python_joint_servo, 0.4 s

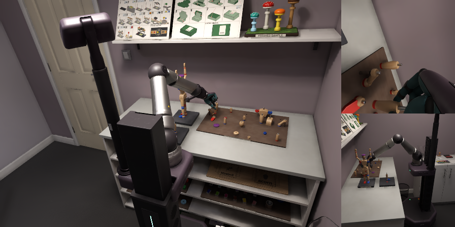R joints -27 50 -37 88 -22 10 13, 691 -73 104, 6 -58 -82, 99 11 0, 7, tips 15 31 125, 16 60 125, 7 45 63, -10 42 56, -22 42 51. Torso joints 644. Base. Camera -644 -399 859, 77 39 -50, 39 -91 -10
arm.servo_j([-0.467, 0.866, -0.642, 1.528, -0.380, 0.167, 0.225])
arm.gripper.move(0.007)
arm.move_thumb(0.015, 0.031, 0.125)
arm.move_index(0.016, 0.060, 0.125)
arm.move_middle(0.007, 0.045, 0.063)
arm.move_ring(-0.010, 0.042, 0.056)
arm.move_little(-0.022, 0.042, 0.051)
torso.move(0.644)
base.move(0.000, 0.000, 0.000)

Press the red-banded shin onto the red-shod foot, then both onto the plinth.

arm.servo_j([-0.508, 0.880, -0.668, 1.550, -0.372, 0.155, 0.250])
arm.gripper.move(0.000)
arm.move_thumb(0.016, 0.050, 0.119)
arm.move_index(0.019, 0.042, 0.119)
arm.move_ring(-0.011, 0.042, 0.056)
